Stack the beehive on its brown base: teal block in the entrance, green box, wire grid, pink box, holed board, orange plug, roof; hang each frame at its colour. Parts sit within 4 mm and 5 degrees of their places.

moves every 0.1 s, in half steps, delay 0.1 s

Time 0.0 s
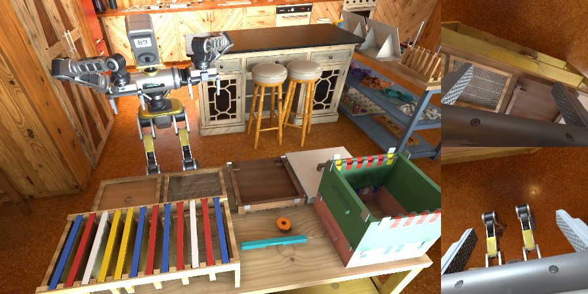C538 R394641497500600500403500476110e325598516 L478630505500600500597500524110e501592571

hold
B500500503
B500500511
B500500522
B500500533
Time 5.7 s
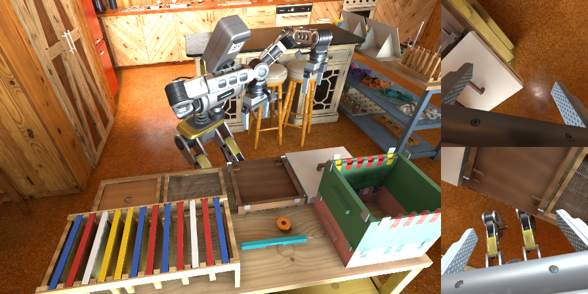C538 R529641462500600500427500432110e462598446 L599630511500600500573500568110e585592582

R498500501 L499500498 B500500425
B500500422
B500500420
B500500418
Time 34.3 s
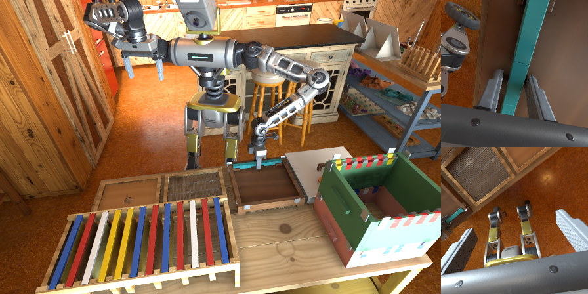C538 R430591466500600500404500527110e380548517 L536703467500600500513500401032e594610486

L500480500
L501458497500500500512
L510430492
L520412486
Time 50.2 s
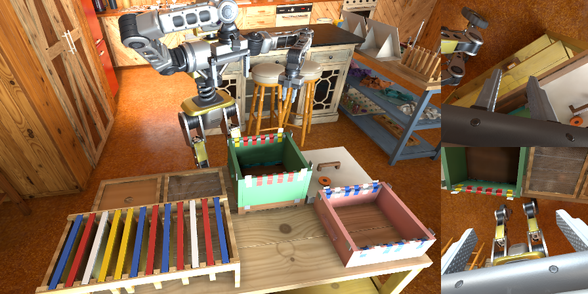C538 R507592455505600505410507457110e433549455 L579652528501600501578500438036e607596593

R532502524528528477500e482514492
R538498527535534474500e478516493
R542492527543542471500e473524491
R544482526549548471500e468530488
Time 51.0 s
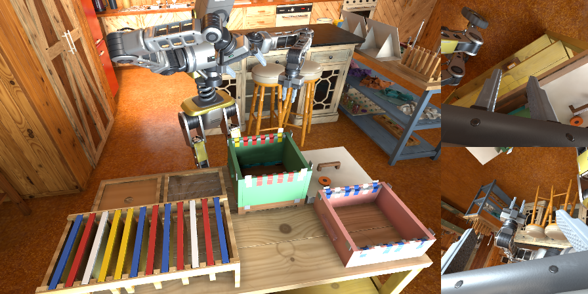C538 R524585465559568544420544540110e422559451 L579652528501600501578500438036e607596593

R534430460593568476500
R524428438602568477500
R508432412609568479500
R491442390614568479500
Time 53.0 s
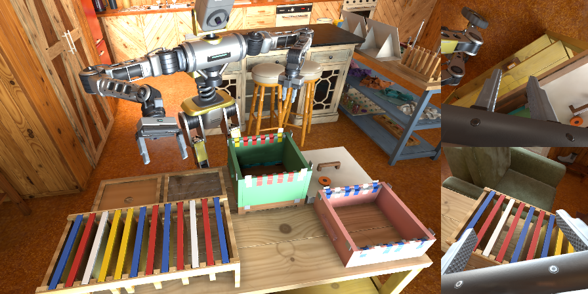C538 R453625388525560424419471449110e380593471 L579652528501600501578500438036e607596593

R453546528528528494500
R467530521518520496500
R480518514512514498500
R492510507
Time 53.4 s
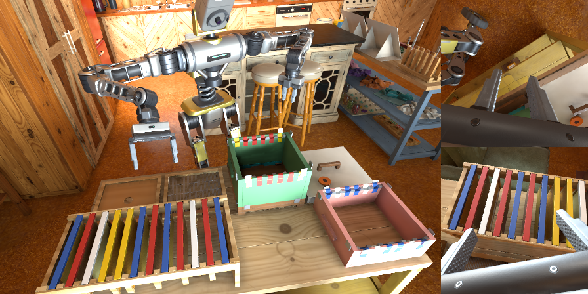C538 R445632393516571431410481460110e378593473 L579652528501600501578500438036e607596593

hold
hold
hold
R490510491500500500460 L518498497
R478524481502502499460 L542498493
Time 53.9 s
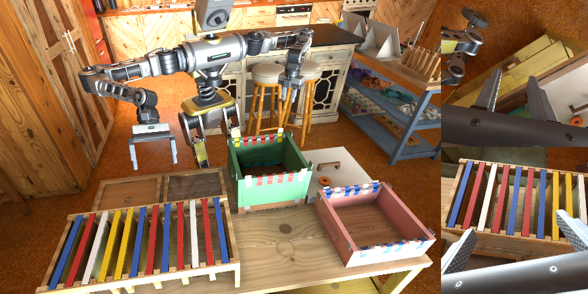C538 R445633394515571432410481460110e378593473 L579652528501600501578500438036e607596593

R463544469507510497460 L567500490
R454558462511516494460 L588504489
R449568459514518493460 L599506491
R448572457514520493500 L601506497
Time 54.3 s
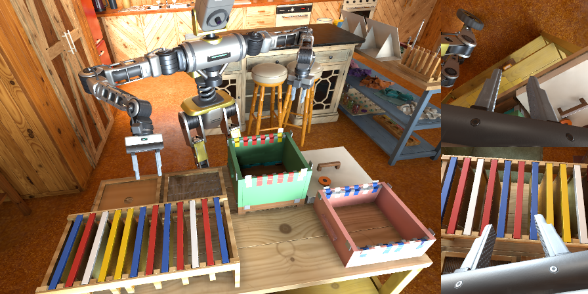C538 R438642387512574434407485466040e379594472 L593652526500600501578500438036e606595596

R448570457514522491500 L599504504
R449570459514522491500 L595504508
R449568461514520491500 L574502509
R452564462512518491500 L547500506
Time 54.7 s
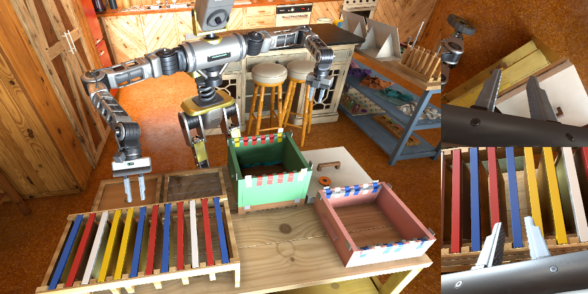C538 R427657378508581441402494480029e382595467 L614653527500600501578501438036e606594597

R462548472507512495500 L522500502
R476530481
R488514490
R495504498500500500500
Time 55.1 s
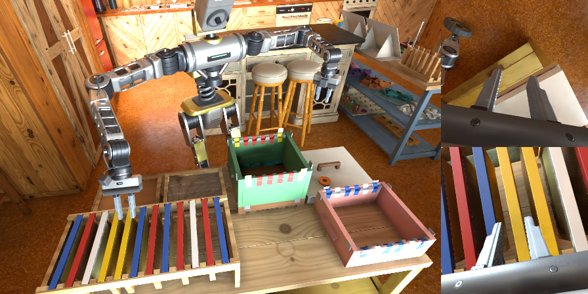C538 R419668371506584446401500488029e387598463 L621653527501600501578500438036e606594597

R500500500
L501500502
R502502499
R502512499 L500500500
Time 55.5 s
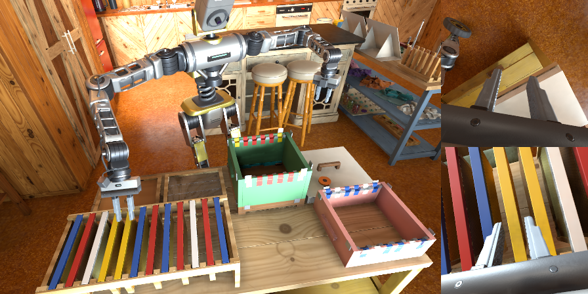C538 R418669371506584446401500488029e387598462 L621653528501600501578500438036e606594597

R502526499
R503532501500498500500
R503528501e510500488
R502516499e506500493
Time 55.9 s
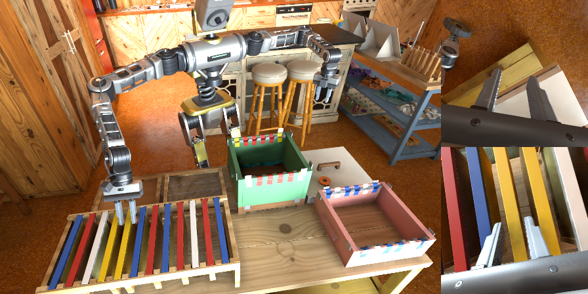C538 R419674371506584446401500487029e388599461 L621653528501600501578500438036e606594598

Re503500497
hold
R498500501500500500471
hold
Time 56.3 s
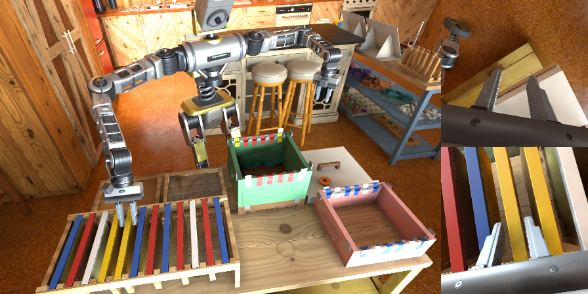C538 R419675371507584446401500487029e389599460 L621653528501600501578500438036e606594597

R500500500
hold
R500496500
R500478500
R500454500
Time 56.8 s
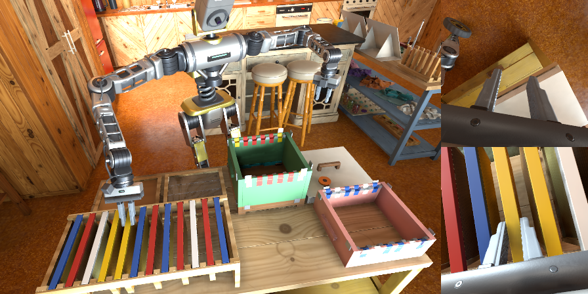C538 R419675371506584446401499487018e389599460 L621653527501600501578500438036e606594597

R502428499
R500406500
R500394500
R500392500
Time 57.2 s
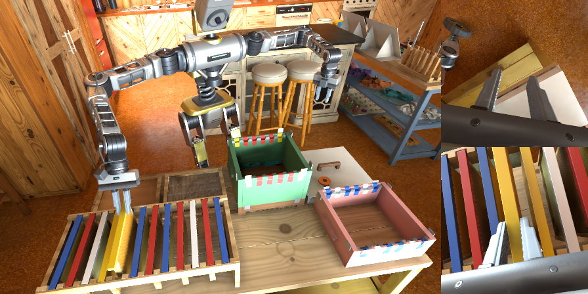C538 R419655371506584446401500487018e385595464 L621653528501600501578500438036e606594597

R504394500
R513400506
R537416520
R562432535
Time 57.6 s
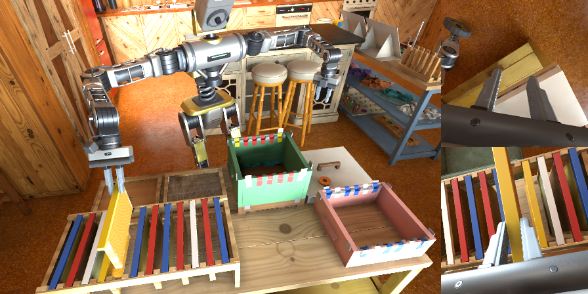C538 R421636372506584446401500487018e384592466 L621653527501600501578500438036e606594597

R580450543
R588464548
R592476551e516486486
R592480551e520484480
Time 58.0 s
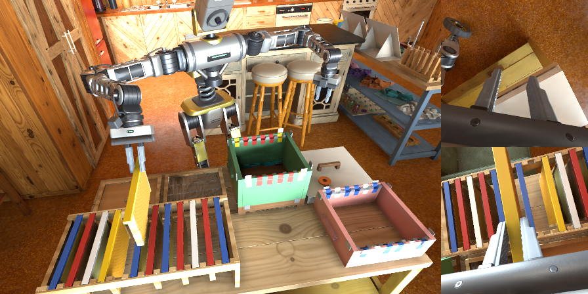C538 R438626382506584446401499488018e385591464 L621653528501600501578500438036e606594597

R592484553e525486476
R592490553e530488472
R592492551e539488466
R592492553e546486464
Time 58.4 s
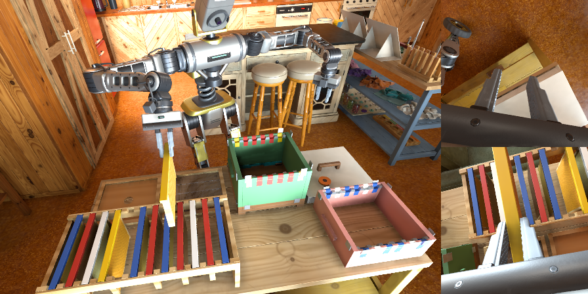C538 R458623394506584446401499488018e391588459 L621653527501600501578500438036e606594597

R592494553e553480463
R592492553
R592492553
R592494553
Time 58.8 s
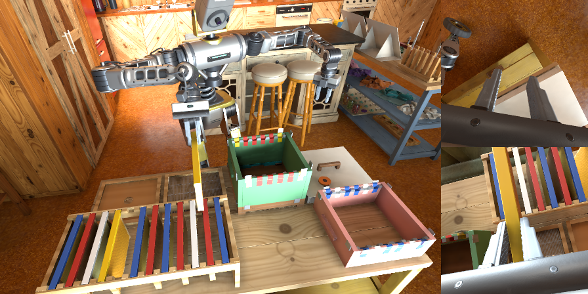C538 R478621406506584446401499488018e402584451 L621653528501600501578500438036e606595597

R592494553
R592494553e586478472
R592494553e590474479
R592494551
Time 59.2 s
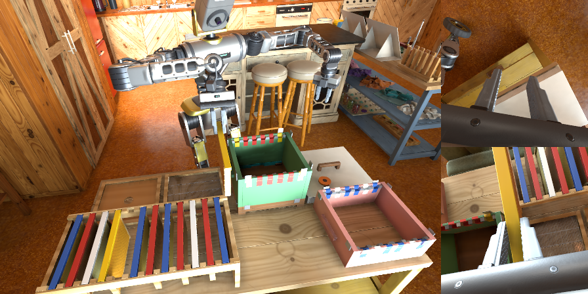C538 R498620418506584446401499488018e420580444 L621653527501600501578500438036e606594597

R592494553
R594492552
R594494552
R592496551e601488514
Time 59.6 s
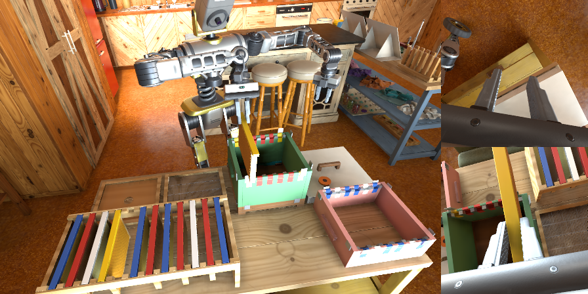C538 R518619430506584446401499488018e442576442 L621653528501600501578500438036e606594597

R592498551e598488521
R592498553e598494528
R592500553e596498535
R592504551e594500542
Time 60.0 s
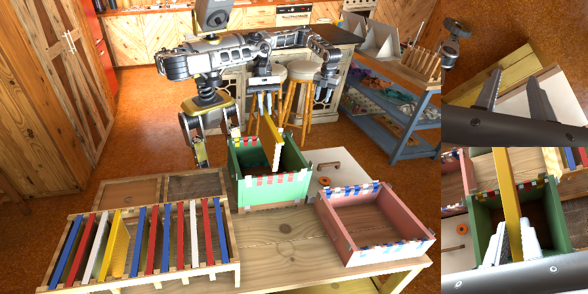C538 R538619442506584446401499488018e464575447 L621653527501600501578500438036e606594597

R591508549e590504548
R586508547499500498500e583506550
R565508538
R544506526
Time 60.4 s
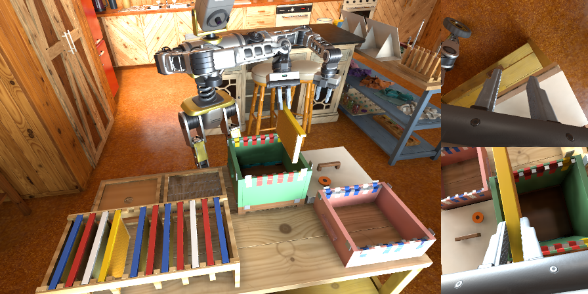C538 R557620453506584446401499488018e484575457 L621653528501600501578500438036e606594597

R521502511
hold
hold
hold
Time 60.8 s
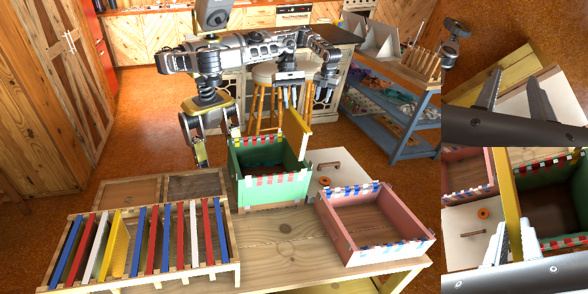C538 R561621455507584446401500488018e489576462 L621653528501600501578500438036e606594597

R499516503
R499536503498500501500
R498560501
R498578501
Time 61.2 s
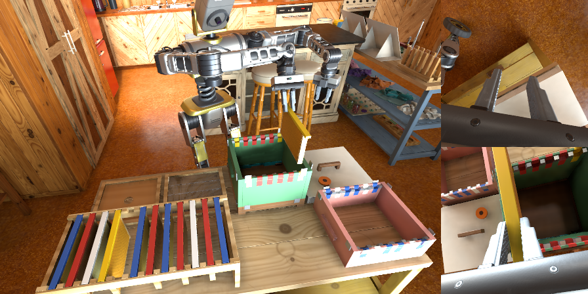C538 R561626455506584445401500488018e490578461 L621653528501600501578500438036e606594597

R498590501e502542495
R500594500e504542499
R500592500e507546502
R501584502e505546502
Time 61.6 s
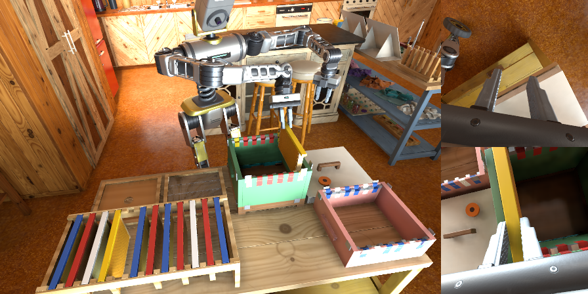C538 R561646455506584446401500488018e491588460 L621653528501600501578500438036e606594597

R501564502e503532503
R500542500
R500520500
hold
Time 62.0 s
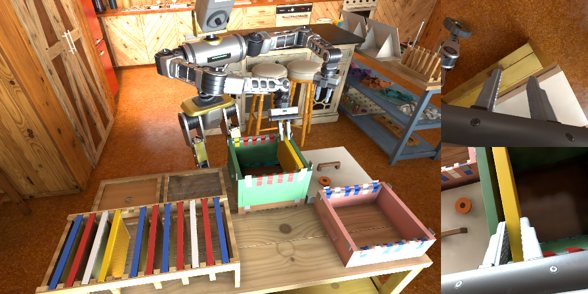C538 R561659455506584446401500488018e492595461 L621653528501600501578500438036e606595598

hold
hold
R497502499495498498500
R497508499491498499500
R498514501
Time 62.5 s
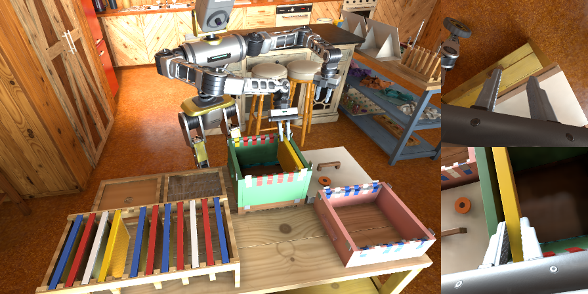C538 R561660455508582444401500487018e492596461 L621653528501600501578500438036e606595598

R500516504
R499518503504500499500
R500520500506500500510
R500514500504500500504
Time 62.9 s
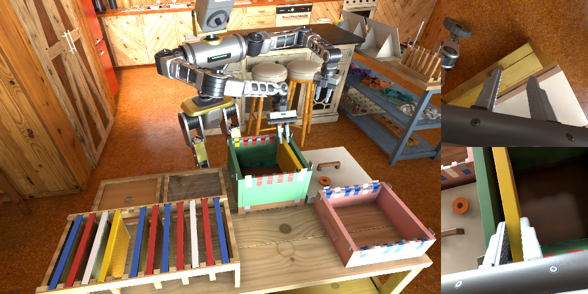C538 R561663456508583444401501487018e492599461 L621653527501600501578500438036e606595598

hold
hold
R500496500
R500480500
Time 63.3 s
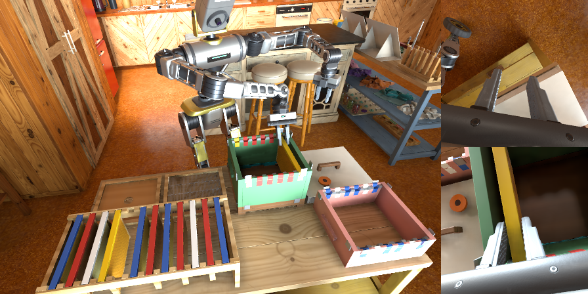C538 R561665456507583445401500487022e492599461 L621653528501600501578500438036e606595598

R499458498500500500507
R497432497
R491418493e487452488
R473426474e467452474
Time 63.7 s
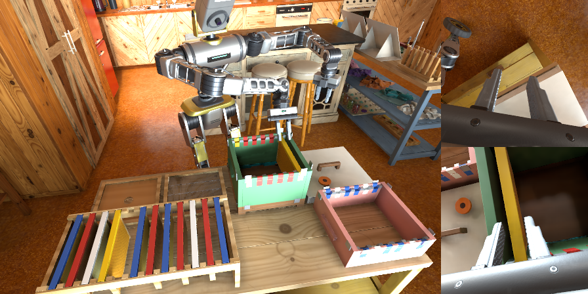C538 R560654455508583445401500487029e490592459 L621653527501600501578500438036e606595598

R451444450e445458461
R434468433
R429484428
R428496427
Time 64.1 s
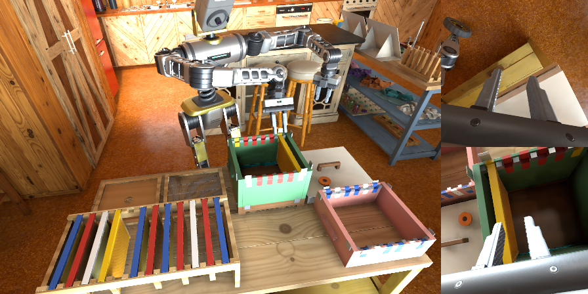C538 R551643446508583445401500487029e480586452 L621653527501600501578500438036e606595597

R427502425
R425508425e421498472
R425510425e421494478
R426510427
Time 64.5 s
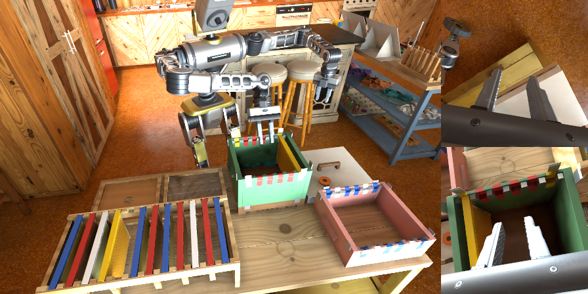C538 R535643429508583445401500487029e462585444 L621653527501600501578500438036e606594598

R426512427
R424514428
R425516430501502502500
R425520430e436506500
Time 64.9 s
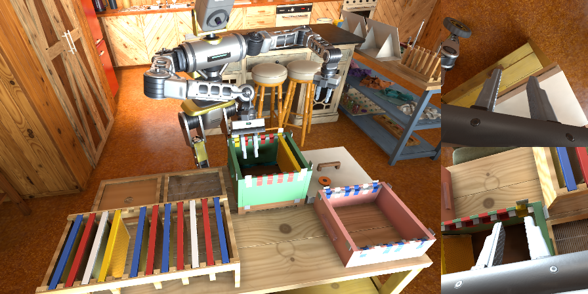C538 R519646413508583445401500487029e444587440 L621653528501600501578500438036e606594598

R425524430e433508504
R426528432e440516505
R427536435e447518507
R429544437e458518507
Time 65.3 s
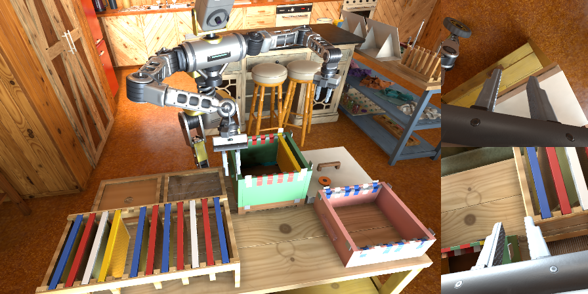C538 R503651398507584445401500488029e430589441 L621653528501600501578500438036e606594598

R432548438
R436554443
R442552447
R455542459
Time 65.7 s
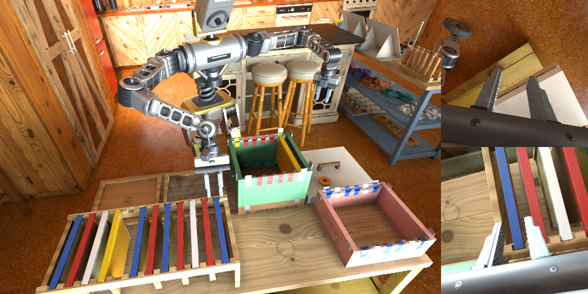C538 R488662384506584445401500488029e422594442 L621653528501600501578500438036e606595598

R471530473
R486516486
hold
hold
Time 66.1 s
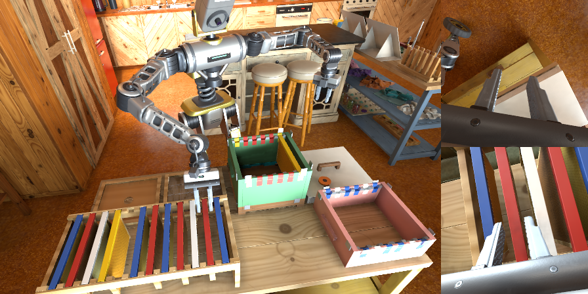C538 R481669377506584445401500488029e420598443 L621653528501600501578500438036e606595598

R501498502
R501502502
R500516500
R502532499e510510498
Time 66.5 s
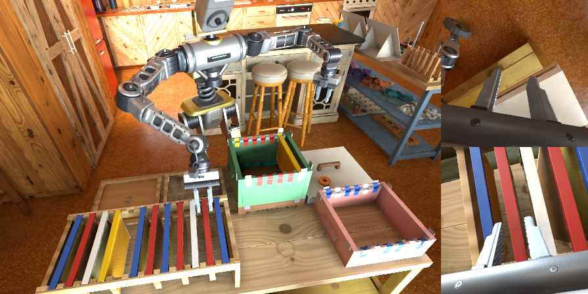C538 R481669377506583445401500488029e420598443 L621653528501600501578500438036e606595598

R503540501e516514496
R503538501e514516497
R501522502e504510500
R500506500e502504499
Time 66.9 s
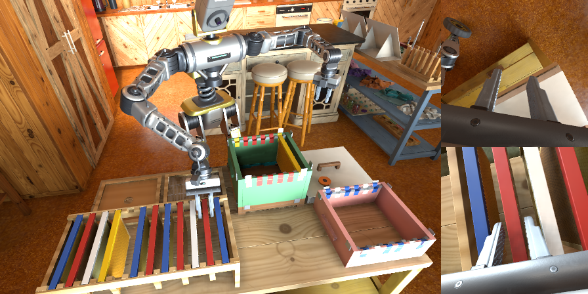C538 R482677377506584445401499488029e423601442 L621653528501600501578500438036e606595598

Re500498500
R500500500502500499471
hold
R498502501500500500500
